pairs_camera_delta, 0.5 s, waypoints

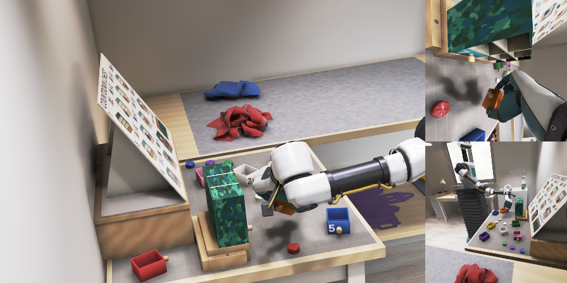R 158 139 1393, 46 54 70, -76 -17 63, 29, tips 15 16 124, 15 75 125, 6 45 63, -10 42 56, -22 41 51. Base. Camera 772, -11 -91 -40

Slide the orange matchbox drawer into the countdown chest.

position x=+14 y=-14 z=+13 rotation rx=-1.5 ry=-18.8 rz=-8.6 grip=-15 thumb thumb_x=+1 thumb_y=+18 thumb_z=-3 index index_x=+2 index_y=-17 index_z=-3 middle middle_x=+0 middle_y=+0 middle_z=+0 ring ring_x=+0 ring_y=+0 ring_z=+0 little little_x=+1 little_y=-1 little_z=+1 | base forward=+0 left=+0 turn_left=+0.0
